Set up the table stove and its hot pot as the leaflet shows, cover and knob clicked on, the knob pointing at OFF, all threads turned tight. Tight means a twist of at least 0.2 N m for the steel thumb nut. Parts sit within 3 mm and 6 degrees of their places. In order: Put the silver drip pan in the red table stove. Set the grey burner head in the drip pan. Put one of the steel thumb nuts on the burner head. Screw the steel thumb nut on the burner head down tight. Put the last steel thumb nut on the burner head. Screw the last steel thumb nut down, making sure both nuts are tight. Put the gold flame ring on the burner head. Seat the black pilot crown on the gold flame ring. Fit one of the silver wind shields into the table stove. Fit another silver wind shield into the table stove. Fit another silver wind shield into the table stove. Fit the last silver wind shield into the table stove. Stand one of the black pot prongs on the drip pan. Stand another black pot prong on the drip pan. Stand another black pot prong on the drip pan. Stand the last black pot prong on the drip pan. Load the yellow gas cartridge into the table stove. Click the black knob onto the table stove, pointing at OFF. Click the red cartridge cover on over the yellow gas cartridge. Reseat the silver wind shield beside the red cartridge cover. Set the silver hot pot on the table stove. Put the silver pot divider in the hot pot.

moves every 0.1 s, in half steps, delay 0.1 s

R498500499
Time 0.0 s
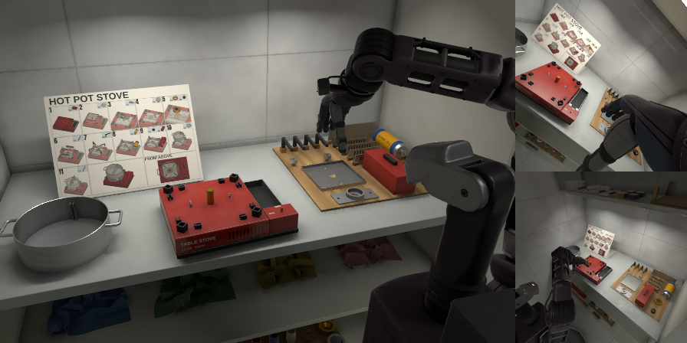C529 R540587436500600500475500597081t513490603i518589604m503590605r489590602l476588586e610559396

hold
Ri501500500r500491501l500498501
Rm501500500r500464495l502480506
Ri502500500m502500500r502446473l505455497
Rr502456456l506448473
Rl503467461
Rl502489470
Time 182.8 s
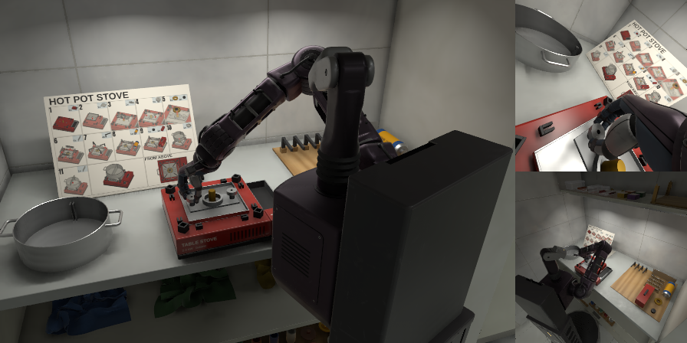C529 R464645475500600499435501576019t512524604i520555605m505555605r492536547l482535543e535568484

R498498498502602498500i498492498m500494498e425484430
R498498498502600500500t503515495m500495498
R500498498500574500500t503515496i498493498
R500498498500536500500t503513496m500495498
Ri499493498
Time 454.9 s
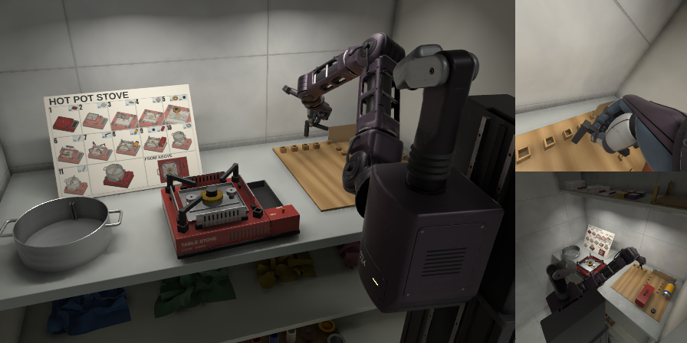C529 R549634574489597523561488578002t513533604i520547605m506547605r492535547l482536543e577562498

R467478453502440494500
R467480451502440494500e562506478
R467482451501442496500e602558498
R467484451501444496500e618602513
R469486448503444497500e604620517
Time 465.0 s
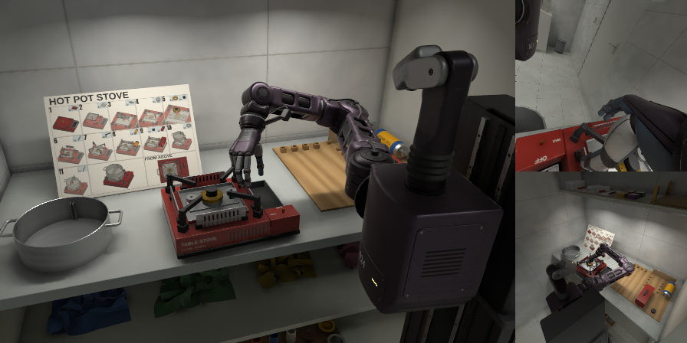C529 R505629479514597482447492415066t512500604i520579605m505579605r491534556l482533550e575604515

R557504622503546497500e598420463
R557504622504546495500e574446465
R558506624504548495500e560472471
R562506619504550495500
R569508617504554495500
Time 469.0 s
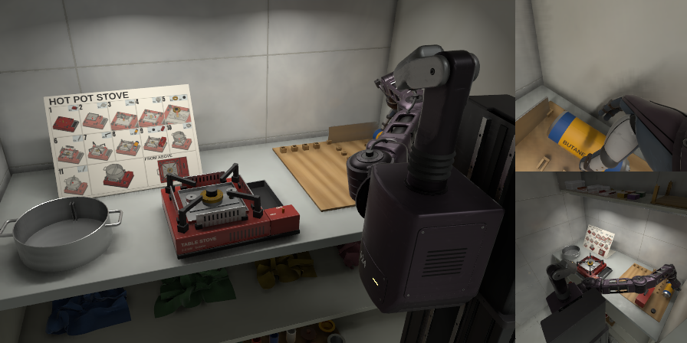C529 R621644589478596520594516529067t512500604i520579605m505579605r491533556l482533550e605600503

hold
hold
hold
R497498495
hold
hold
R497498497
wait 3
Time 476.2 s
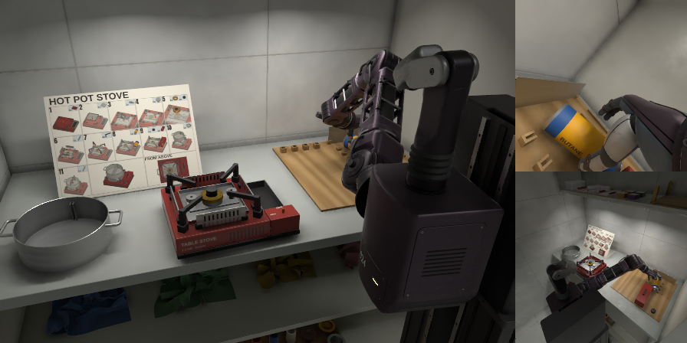C529 R591648576532592523575460552068t513499604i520579605m505580605r492534555l482533550e582574505

hold
hold
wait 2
R501510498504500495500
R503520499508500490500
R505532504508500488500
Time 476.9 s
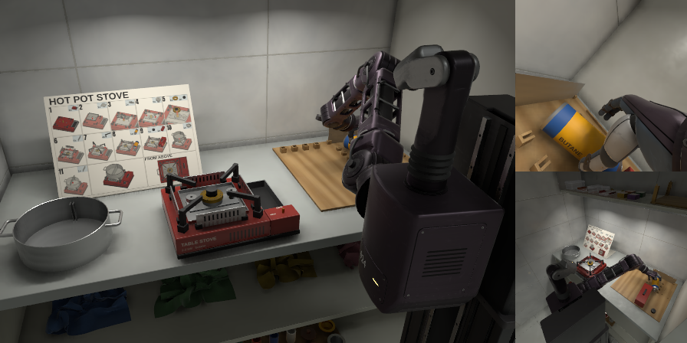C529 R592649576535590524574457552068t513499604i520579605m505580605r492534555l482533550e581575505

R510536508507500492500
R510534508504500495500
R509522505
R504512499
R501502498
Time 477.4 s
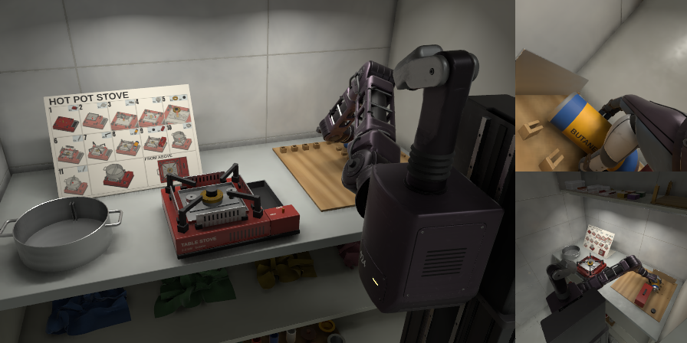C529 R595657578540587528572451550068t513499604i520579605m505580605r492534555l482533550e578581510

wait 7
R501500498
hold
hold
R499498497
hold
Rt500507500i500493500m500494500
Rt500513500i500488500m500488500
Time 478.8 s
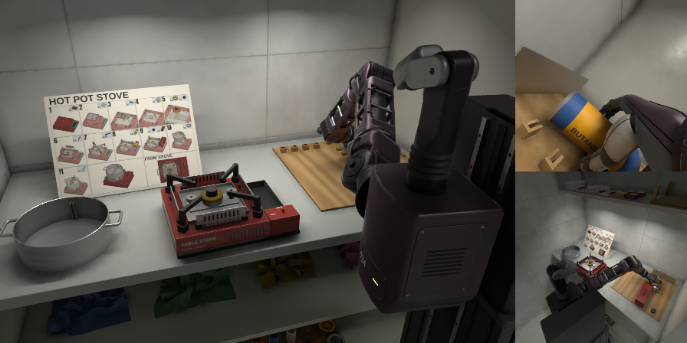C529 R595657578540587528572451550068t513499604i520579605m505580605r492534555l482533550e578582510

Rt500503500i500498500m500498500
Rt500508500i500496500m500497500r500500499l500500499
Rt501514499i499493500m500495499r500500498l501500498
Rt501522497i499488499m500489498r500500497
Rl501500498
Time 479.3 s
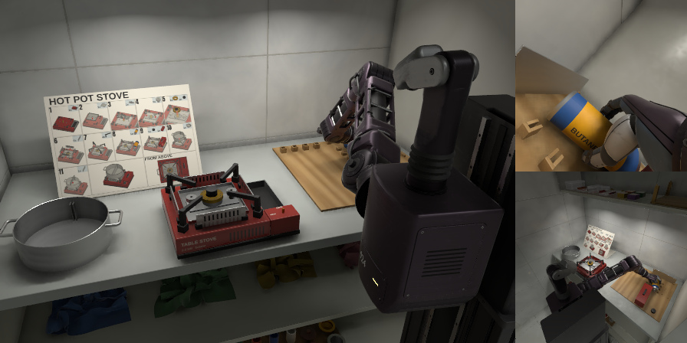C529 R595657578540587528572451550051t513508604i520571605m505572605r492534555l482533550e578582510

Rt501521497i499488499m500490498r500500498l501500498
Rr500500498
Rr500500498l500500498
Rm499491499r500500498l500500498
hold
Rr500500498l500500498
hold
R499496497
R499488497
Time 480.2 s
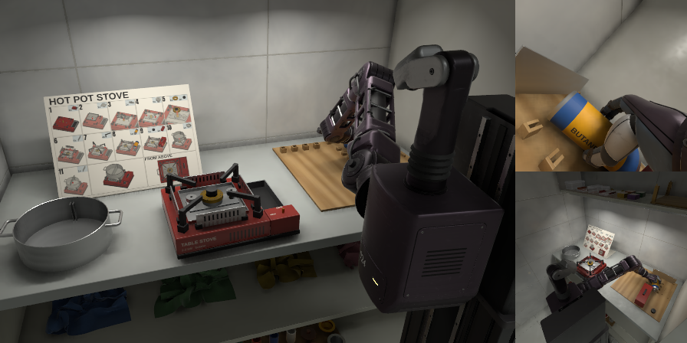C529 R595657578540587528572451550049t513509604i520570605m505571605r492533549l482533544e578582510

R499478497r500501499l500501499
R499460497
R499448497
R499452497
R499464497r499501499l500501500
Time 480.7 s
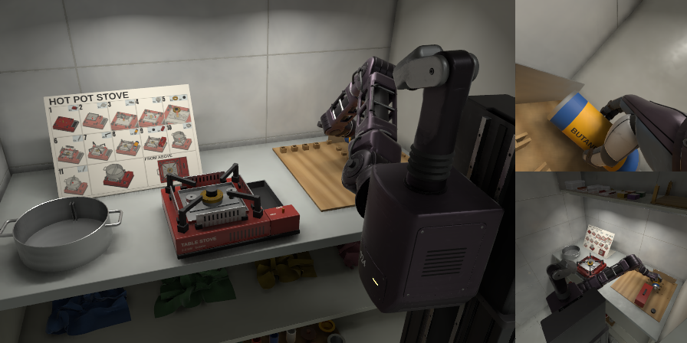C529 R595650578540587528572451550049t513509604i520570605m505570605r492534548l482534543e579577507

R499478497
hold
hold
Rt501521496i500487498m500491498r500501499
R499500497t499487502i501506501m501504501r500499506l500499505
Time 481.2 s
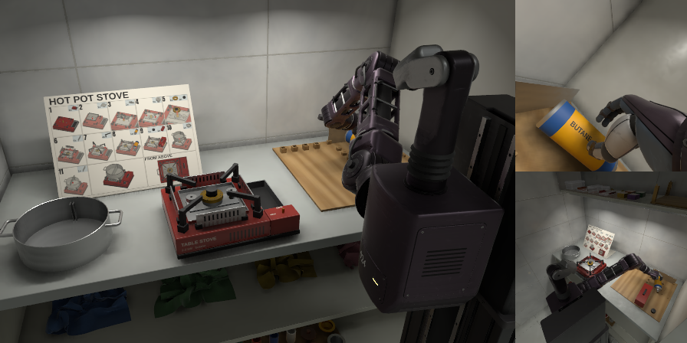C529 R595646578540587528572451550025t513524603i519561604m505563604r491535547l482535543e580575506

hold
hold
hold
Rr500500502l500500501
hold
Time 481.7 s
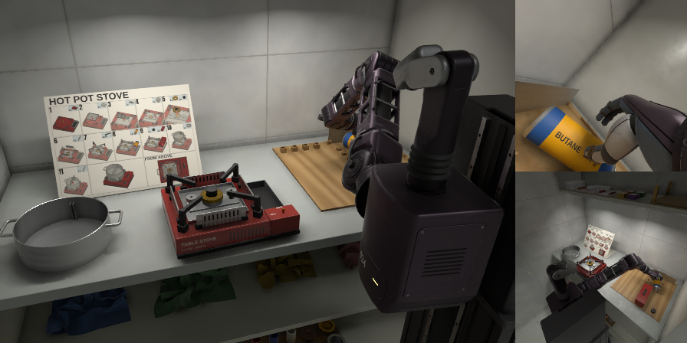C529 R595646578540587528572451550042t512512605i520567605m506567605r491534553l482533548e580575506

Rl501500501
R501498498499500502500t500491500i500509500m500509500r500500501
R502500501495500509500t500488500i500511500m500511500
R505500504487500519500t500490500l500499501
R510502508479498533500t500496500
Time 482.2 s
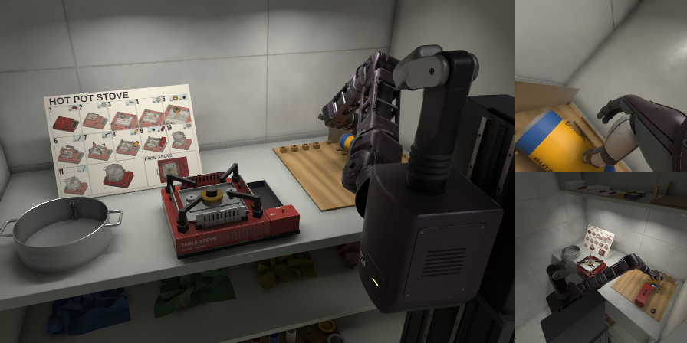C529 R595646578538589526573454550057t512505605i520574606m506574605r491534555l482533549e581575506

R515502511473496544500
R517504514471496549500
R516504516471498551500
R514506515469498549500
R515506513470496547500
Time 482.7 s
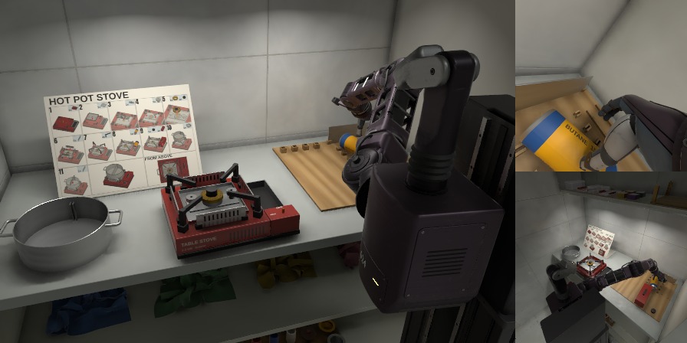C529 R598648581502600505582496558065t512501605i520578605m506578605r491534555l482532550e594580503

R513506511474496540500
R510506508481498532500
R505504504487498521500
R502502501492498512500
R499498497
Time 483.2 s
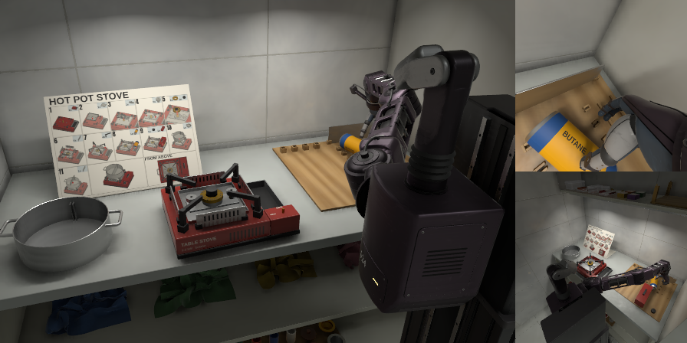C529 R600649584468593483575536556064t512501605i520578605m506578605r491534555l482532550e593598509

R499498496
hold
hold
hold
hold
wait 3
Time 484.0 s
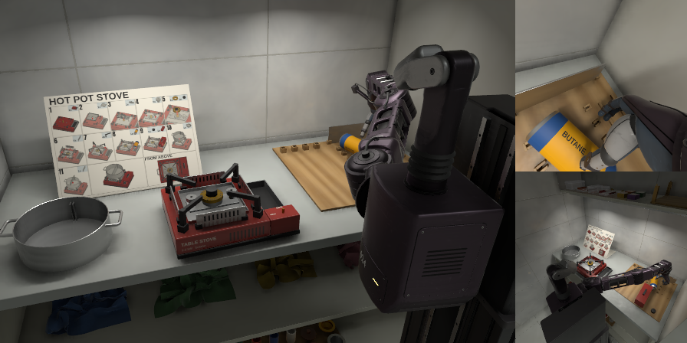C529 R600649584467593482574537556064t512501605i520578605m506578605r491534555l482532550e593598510

R497498495
hold
R497498495
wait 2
R496496494504500495500
R490494491509502486500
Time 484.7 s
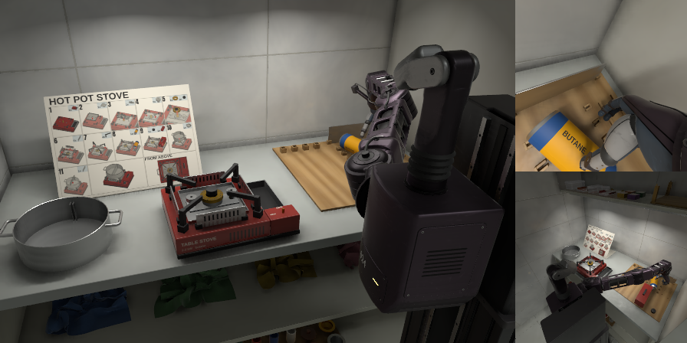C529 R600649584468593483575536556064t512501605i520578605m506578605r491534555l482532550e594597509

R482488484517504474500
R475486479522504465500
R470486475526502460500
R468488477527502456500
R466488476529504455500
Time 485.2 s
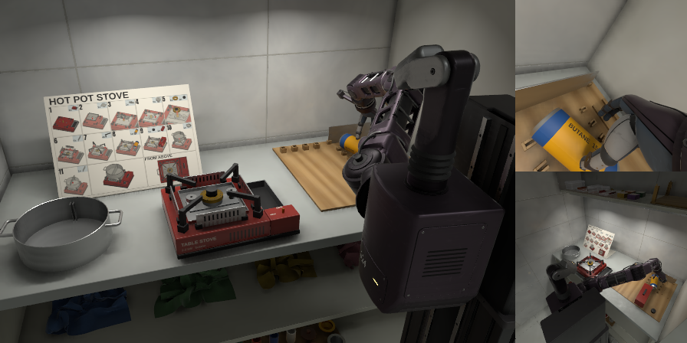C529 R595647580499600503582499558065t512501605i520578605m506578605r491534555l482532550e593578503

R466488476529504455500
R468490477527504456500
R471494480524504459500
R478508484519504466500
R485522489514502477500
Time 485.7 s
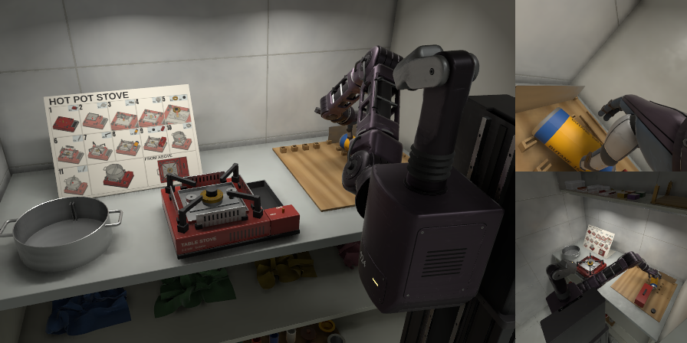C529 R589645576536590524575457550065t512501605i520578605m506578605r491534555l482532550e576572505

R492528493508502488500
R497524495
R499512497
hold
hold
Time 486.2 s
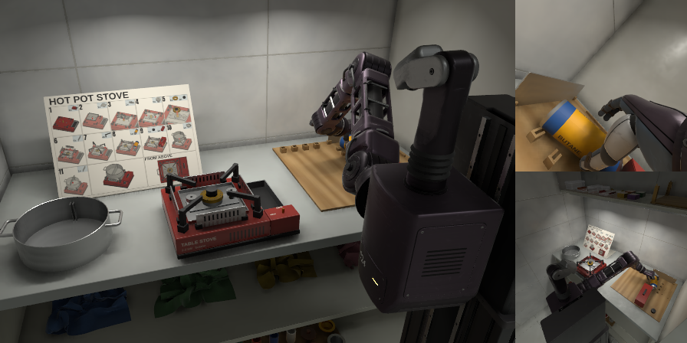C529 R588650575540587527573451548065t512501605i520578605m506578605r491534555l482532550e573575508

hold
hold
hold
R500498500
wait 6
R502508501
R506518502500498500500
R511528506
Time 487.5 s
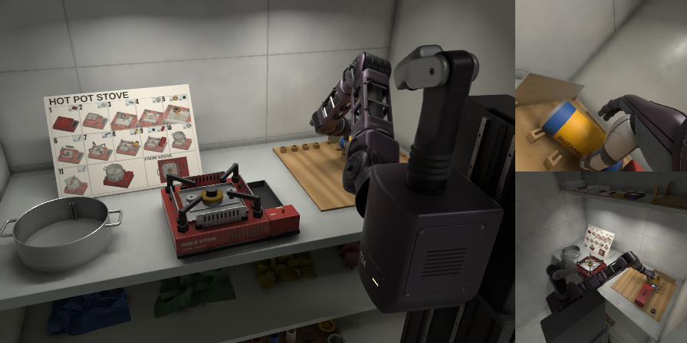C529 R589651576540587527573451548065t512501605i520578605m506578605r491534555l482532550e573577508

R513530506
R510524508500500500500
R507518504
hold
hold
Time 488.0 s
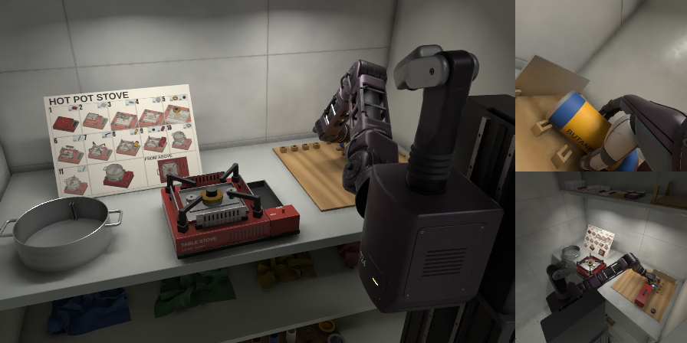C529 R592657578540587527573451549064t512501605i520578605m506578605r491534555l482532550e572581510

R499500497
hold
Rt501500499
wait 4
R501500498497500503500
R500500500495500509500t500500501
R500500500494500511500
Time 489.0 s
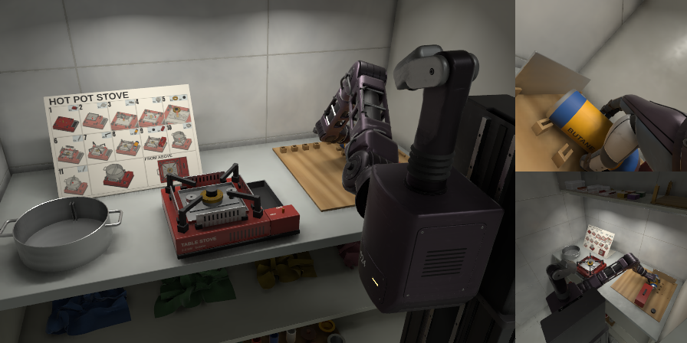C529 R592658578539588526573453549064t513501604i520578605m506578605r491534555l482532550e572581510

R500500500495498509500
Rr501500501
R501502498497500501500
hold
Rr500499501
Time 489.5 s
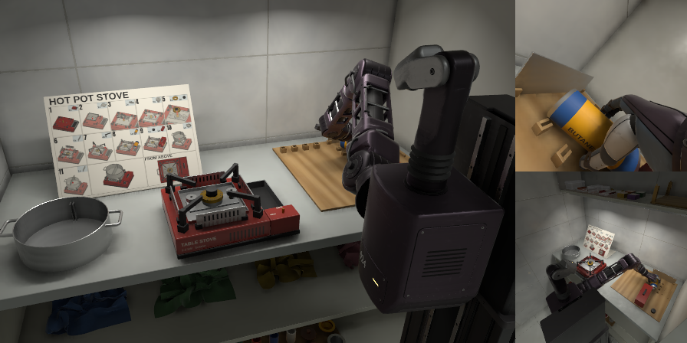C529 R592658578534591523575459551064t513501605i520578605m506578605r492534555l482532550e575580509

Rt500504500i500494500m500494500
Rt500510500i500488500m500488500r499500500
Rt500510500
Rt500502500i500501500m499500500
Rt500505500i499497500m499497499l500500499
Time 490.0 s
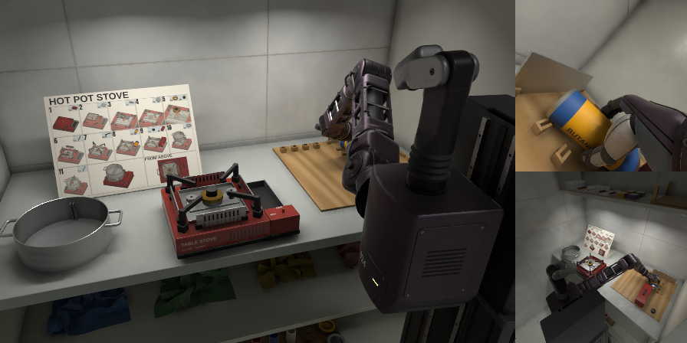C529 R592658578534591522575459551051t513507605i520571606m506571605r492534555l482532550e575580509

Rt501519498i499491499m499491498r500501498l501500498
Rt502531494i499483498m500484496r500500498
Rr500500498l501501498
Rt502533492i499481497m500482496r500500498l501500498
Rr500500498
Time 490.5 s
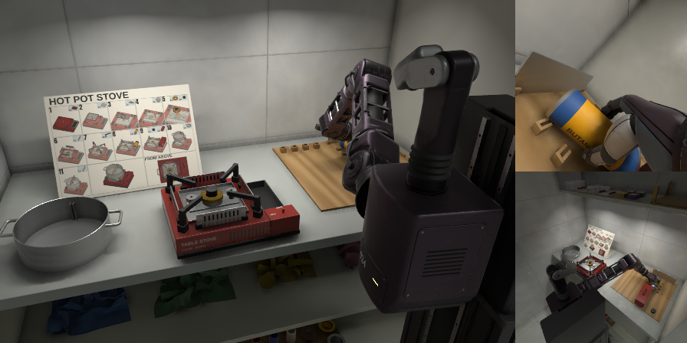C529 R592658578534591522575459551048t513509605i520570605m506570604r491534552l483533547e575580509

R496500499r500500498l500500498
Rr500500498l500500498
hold
Rr500501498l500500498
R499500497
hold
Rr500501498l500501499
hold
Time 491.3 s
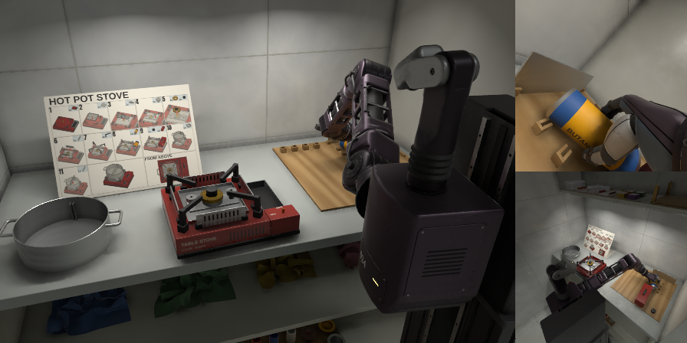C529 R592658578534591523575459551048t513509605i521570605m506570605r492536547l482534543e574580509

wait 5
R499496497
R499492497
R499490497
R499488497
hold
hold
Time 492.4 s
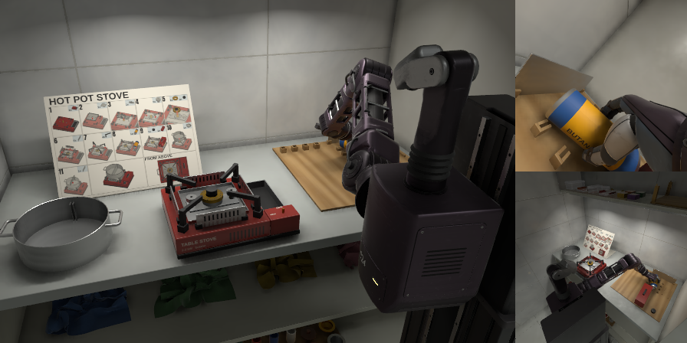C529 R592657578534591522575459551048t513509605i521569605m506570605r492536547l482534543e575579509

hold
hold
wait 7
R499484497
R496468499
R489444501499500504500
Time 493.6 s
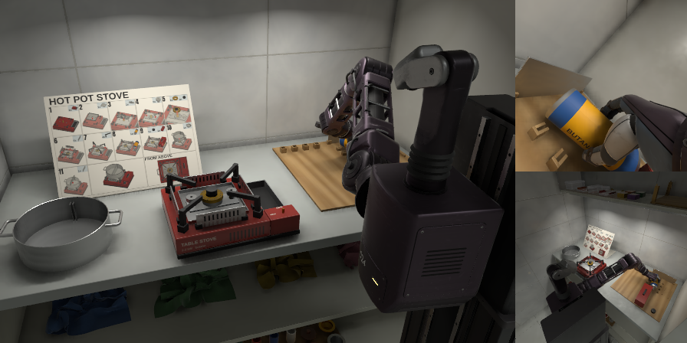C529 R592654578534591523575459551048t513509605i521569605m506570605r492536547l482534543e575577508

R476432503496498507500
R443442500491496516500
R408466491484494522500
R394484463481494525500
R400488434482494522500e493470483
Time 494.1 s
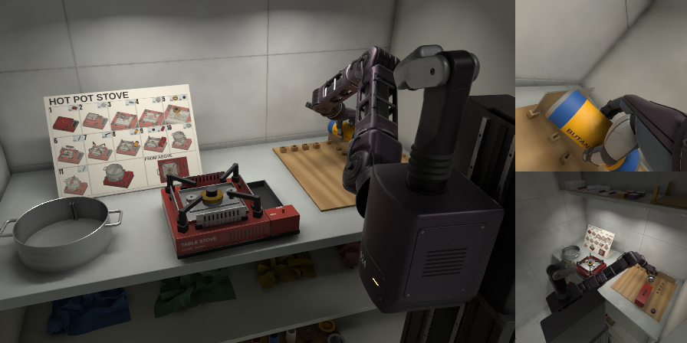C529 R575643576520597514578476557048t513509605i521569605m506570605r492536547l482534543e577571504

R418488410486496518500e488454471
R433490402489496515500e495456469
R447494411491496514500
R461496426492498510500
R474498450494500506500
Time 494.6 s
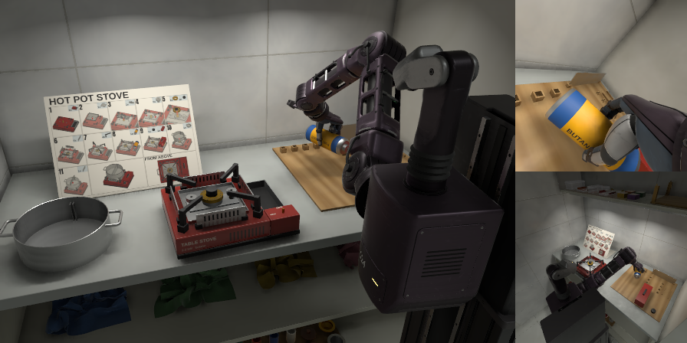C529 R558641555506600505578492562048t513509605i521569605m506570605r492536547l482534543e577561497

R483498467
R491500482497500501500
hold
hold
hold
hold
